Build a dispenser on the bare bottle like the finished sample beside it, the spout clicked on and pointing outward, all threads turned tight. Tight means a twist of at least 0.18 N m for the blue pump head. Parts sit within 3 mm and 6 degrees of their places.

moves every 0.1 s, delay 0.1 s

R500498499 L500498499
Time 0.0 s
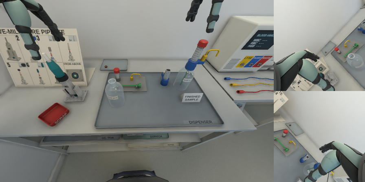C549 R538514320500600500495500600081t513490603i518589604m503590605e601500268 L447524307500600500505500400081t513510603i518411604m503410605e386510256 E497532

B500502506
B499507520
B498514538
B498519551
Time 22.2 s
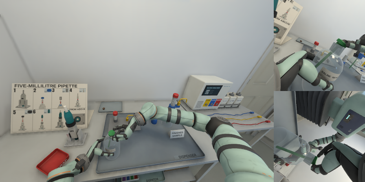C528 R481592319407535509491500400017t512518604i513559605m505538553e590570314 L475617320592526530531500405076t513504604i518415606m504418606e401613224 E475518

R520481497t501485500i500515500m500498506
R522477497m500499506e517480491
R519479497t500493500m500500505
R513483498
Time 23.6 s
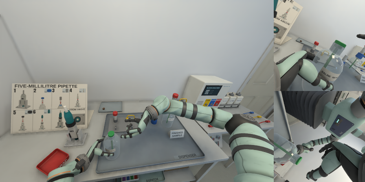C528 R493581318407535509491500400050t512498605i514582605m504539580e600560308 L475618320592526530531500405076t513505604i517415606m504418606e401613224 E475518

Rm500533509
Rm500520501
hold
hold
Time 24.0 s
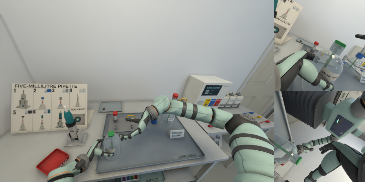C528 R493581318407535509491500400081t512490603i517588605m503585606e600560308 L475618320592526530531500405076t513505604i517415606m504418606e401613224 E475518

R498498499499501500500
R495495501496504500500
R491492505492508500500e497495503
R486488510487513500500e496489504 Li500507502
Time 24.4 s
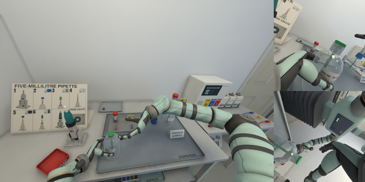C528 R492581319407535510488498401081t512490603i517588605m503590606e600560308 L475618320592526530531500405076t513505604i517415606m504418606e401613224 E475518

R482486516481519500500e493486505
R482487524476525499500e494483504
R485490532472531497500e495482503
R490495540467536495500e493478503
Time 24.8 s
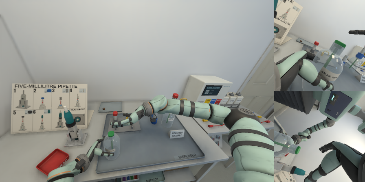C528 R485576327412541525462471412081t512490603i517588605m503590606e598554310 L475618320592526530531500405076t513504604i518415605m504418606e401613224 E475518

R499503547464541493500e495476501
R511512550463545491500e497476499
R524520548462548490500e498477498
R537525543463549490500e498477496 Le500498501
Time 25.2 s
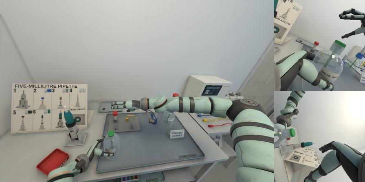C528 R484578345434563540425446462081t512490603i517588605m503590606e596544310 L475618320592526530531500405076t513504604i518414605m504417606e401613224 E475518

R548529533466548488500
R554528522469546488500
R554526510472541489500e501482493
R550521501476536489500e498484495
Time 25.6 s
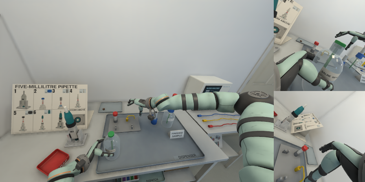C527 R506593363478594527425466556081t512490603i517588605m503590606e596535308 L475618320592526530531500405076t513504604i518414605m504417606e401613224 E475518

R543515496481530490500e501489495
R533510493486522492500e499491497
R521506493492513495500
R509501496496506497500
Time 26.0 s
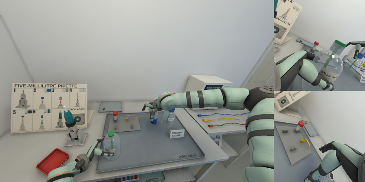C528 R524600361496600505453494588081t512490603i517588605m503590606e597529305 L475617320592526530531500405076t513504604i518414605m504417606e401613224 E475518

R502499498
hold
hold
R506495506t500507502i500496501m500496500
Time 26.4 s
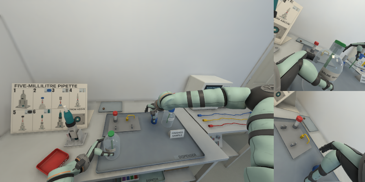C528 R528601360500600500460500592081t512490603i517588605m503590606e597529304 L475617320592526530531500405076t513504604i518414605m504417606e401613224 E475518

R513492515t500513501i500491500m500491499
R521488524t500515501i500489500m500488499
R527486531t500511500m500489500
R527492531501500500500t500509499i501492499m500488500
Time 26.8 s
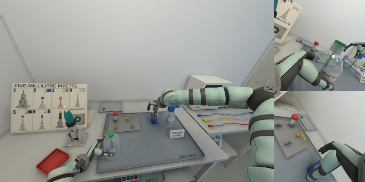C528 R532599365500600499460500592072t513498605i517581606m503584605e599529303 L475617320592526530531500405076t513504604i518414605m504417606e401613224 E475518

R522500525t500501500i501499500m500498500
R512508514t500509500i500493500m500496500
R504512505t500504500m500497500
R500508500m500495500 Lt501473501i500507502
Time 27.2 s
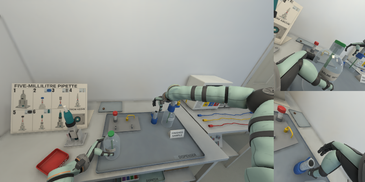C528 R542599377500600500460500592054t513507605i518573605m503574605e599531304 L475617320592526530531500405076t513504604i518414605m504417606e401613224 E475518

Rm500495500
Rt500506500i500495500m500498500
Rt500499500i500499500m500498500
R500499499t501500500i500499500m500498500 Lt501470499i500510502m500512499
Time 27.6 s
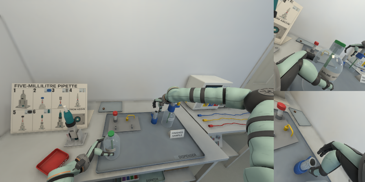C528 R543601378500600500460500592044t513512604i517568605m503569605e599531304 L475617320592526530531500405076t513504605i518414605m504417606e401613224 E475518

R500506499t500498500 Lt501466499i499513503m500514500
R499514498e493501506 Lt501466498m500514499
R499519498 Li499513503m500515499
R499520499t500503500i500497500m500497500
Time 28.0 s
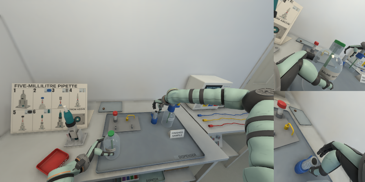C528 R543604378500600500460500592042t513512604i517567605m503567605e598532305 L475617320592526530531500405075t513502605i518414605m504416605e401613224 E475518

R500518499t500505500i500495500m500495500
R500515498m500495500
R499508498t500505500i500495500m500495500
Rt500504500i500496500m500495500
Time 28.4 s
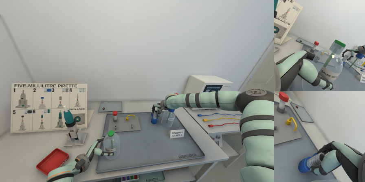C528 R543612378500600500460500592036t513515605i517563605m503564605e596534308 L475617320592526530531500405075t513503605i518414605m504417605e401613224 E475518

Rt500504500i500496500m500495500
Rt500504500i500496500m500495500
Rt500504500i500496500m500495500
Rt500502500i500495500m500495500
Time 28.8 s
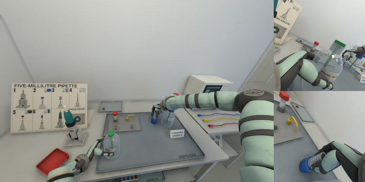C528 R543614378500600500460500592026t513520605i517558605m503557605e596535308 L475617320592526530531500405075t513503605i518414605m504417605e401613224 E475518

Ri500499500m500499500
Rt501512497i500494498m500498498
Rt502522493i500489496m500495497
R500499499t502527490i500484495m500492497
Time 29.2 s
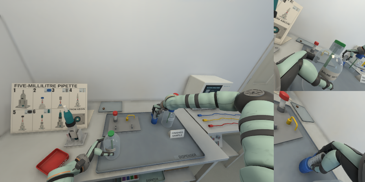C528 R543614378500600500460500592023t513520605i517556605m503555605e596534308 L475617320592526530531500405075t513503605i518414605m504417605e401613224 E475518

R500497499t502525491
R499488498t501517495i499488497m501494498
R498479497500501500500t501515496m501493498
R493471493500503500500
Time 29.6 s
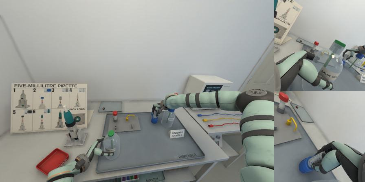C528 R543611377500600500461500592021t513523604i519556605m503556605e596534307 L475617320592526530531500405075t513503604i518414605m504417605e401613224 E475518

R486465488500506500500t501517495i499488496
R477461479500511499500t502521493i499487495
R469460473500514499500t502523492i499486495m500492497
R465460470500515500500t502524492i499485495e485479502
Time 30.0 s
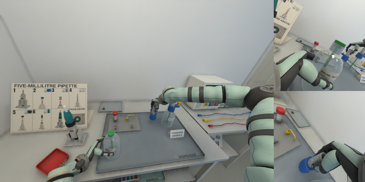C528 R535596371500600500472500596021t513522604i518556605m503555605e597529304 L475617320592526530531500405075t513503604i518414605m504417605e401613224 E475518

R464462468500515500500e479476504
R462467466500513500500m501492497e473476506
R460472464500512500500e467475506
R458477463500510500500e461475506
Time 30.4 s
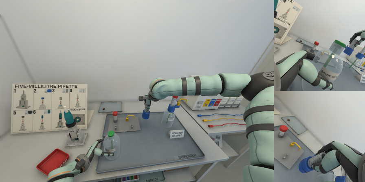C528 R519582358500600501493499600020t513523604i518556605m503555605e590520306 L475618320592526530531500405075t513503604i517414605m504417605e401613224 E475518

R457480463500508500500e457474504
R456481462499508500500 Li500513503
R457483461499508500500
R457484461500508500500
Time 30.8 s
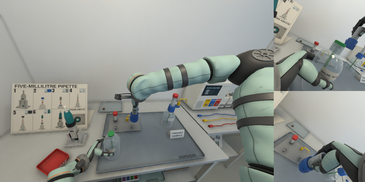C528 R500574341500600500507500600020t513523604i518556605m503555605e572508307 L475618320592526530531500405075t513503604i518414605m504417605e401613224 E475518

R457486462500509500500
R459492464499509500500
R464499467499508500500
R476503477500506500500
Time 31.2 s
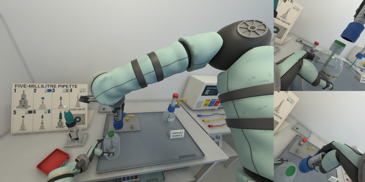C528 R482570326501600500520500598020t513523604i518556605m503555605e549498301 L476618320592526530531500405075t513503604i518414605m504417605e401613224 E475518

R487505487
R496504495500501501500
hold
hold
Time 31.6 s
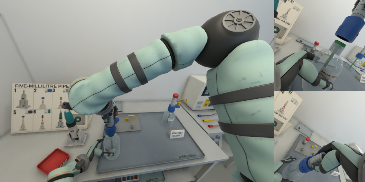C528 R476572321501600500524499597020t513523604i518556605m503555605e538496298 L475618320592526530531500405075t513503604i518414605m504417605e401613224 E475518

R501498499
R501499499
R501503499501500499500
R501507499
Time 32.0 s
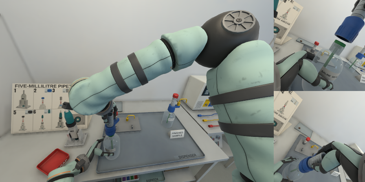C528 R476573321501600501524499597020t513523604i518556605m503555605e538496298 L475618320592526530531500405075t513503604i518414605m504417605e401613224 E475518

R501508499
R501509499
R501509499
R501507499
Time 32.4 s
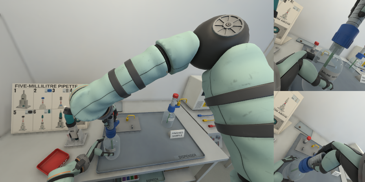C528 R476577321501600501524499597020t513523604i518556605m503555605e536497298 L475618320592526530531500405075t513503604i518414605m504417605e401613224 E475518

R501504499
R501500499
hold
hold
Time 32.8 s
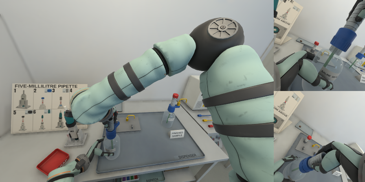C528 R476579321501600501524498597020t513523604i518556605m503555605e535498299 L475618320592526530531500405075t513503604i518414605m504417605e401613224 E475518

R501500499500523500500 Li500512503
R501500499500542500500t502518494i499488496m501493497
R499500498501531499500t501506499i499496499m500498499
R500500499t500499500i500501500m500501500
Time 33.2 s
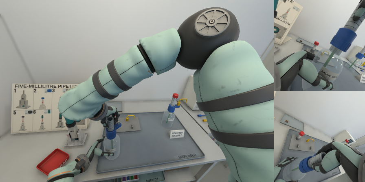C528 R476579321502600500553499585020t513523604i518556605m503555605e527497294 L475618320592526530531500405075t513503604i518414605m504417605e401613224 E475518

R502499500500500500500i500501500m500501500
R502499499500496501500t500498500i500501500m500502500
R501499499500489500500t500498500i500502500m500502500
R501499499500480500500t500494500i500505500m500506500
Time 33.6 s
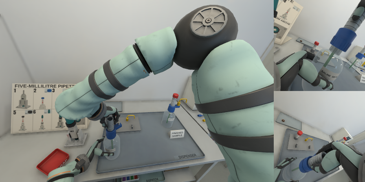C528 R476579320502600501557498582025t513521605i518559605m503558605e525497293 L475618320592526530531499405075t513503605i518414605m504417605e401613224 E475518

R501499499500470500500i500507500m500507500
R502499499500462500500i500504500m500505500
R502498499500456500500e545517530
R502498499499452500500
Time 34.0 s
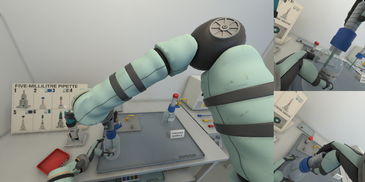C528 R476579320502600502511498599036t513515605i518564605m503564605e536498299 L476618320592526530531500405075t513503604i518414605m504417605e401613224 E475518

R502499499499451500500i499499500
R502499499500451500500
R501499499500451500500
R501499500499451500500
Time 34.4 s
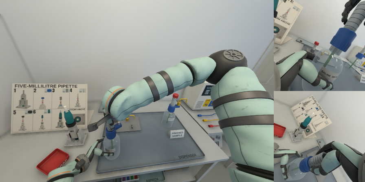C528 R477579320501600503441499580036t513515605i518564605m503564605e558510311 L475618320592526530531499405075t513503604i518414605m504417605e401613224 E475518

R502498500498451500500
R501498500498451500500
R500499500499451500500
R500499500499451500500t500503500i500497500m500497500
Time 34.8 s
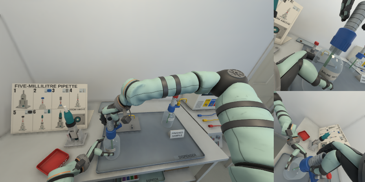C528 R477579320501600502404500528036t513515605i517563605m503564605e572522315 L475618320592526530531500405075t513503604i518414605m504417605e401613224 E475518

R500498499498453500500t500505500i500495500m500495500
R499498499498457500500i500495500m500495500
R499499499499466501500t500505500i500495500m500495500
R500499498500475501500t500504500i500495500m500495500
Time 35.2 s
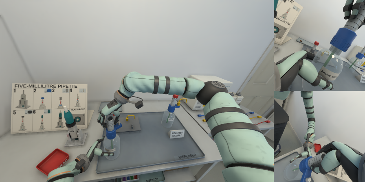C528 R477579320500600500409500459029t513518605i517559605m503560605e569534320 L475618320592526530531499405075t513503604i518414605m504417605e401613224 E475518

R501499498500487500500t500499500i500495500m500495500
Ri500494500m500494500
Rt500505499i500497499m500498499
R500499499500500500500t500516496i500492497m500497498
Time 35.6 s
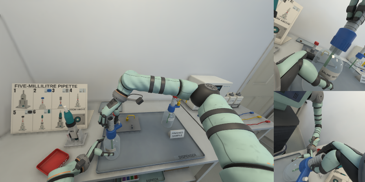C528 R477579320499600500421499439024t513518605i517554606m503554606e565538322 L476618320592526530531500405075t513503605i518414605m504417605e401613224 E475518

Rt501525492i500488495m501495497
R500498500500501500500t502526491i500485495m501493497
R500498499500509500500i499485495m501492497e504494498
R500498499500520500500
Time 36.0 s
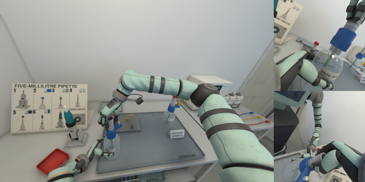C528 R477579320499600500419499441020t514522604i519554605m504555605e565538322 L475618320592526530531499405075t513503605i518414605m504417605e401613224 E475518

R500499499500530500500
R500499499501539500500
R499499499501545500500
R499499499500548500500
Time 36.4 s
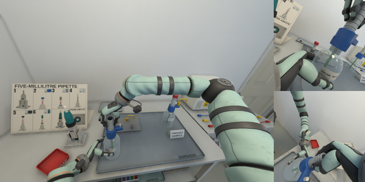C528 R477579320500600501401500488020t513522604i518554605m504555605e571531319 L475618320592526530531499405075t513503605i518414605m504417605e401613224 E475518

R499499499500549500500e491465487
R499499500500550500500
R499498500500550500500
R499498501500550500500
